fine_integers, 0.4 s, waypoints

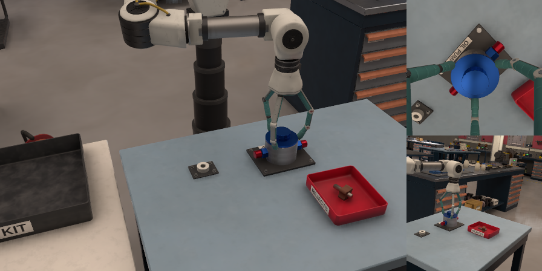R 587 -24 72, 0 0 -100, 98 18 0, 80, tips 0 -44 198, 41 23 199, -40 25 199. Camera 1407 -541 730, -78 28 -56, 36 93 -4
58730,-2399,7218,20132,24099,32,7983,0,-4437,19808,4116,2301,19911,-4024,2508,19923

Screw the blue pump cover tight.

58938,-2295,7215,21121,23256,34,6500,0,-186,18636,-1760,-126,17810,1504,-841,17722
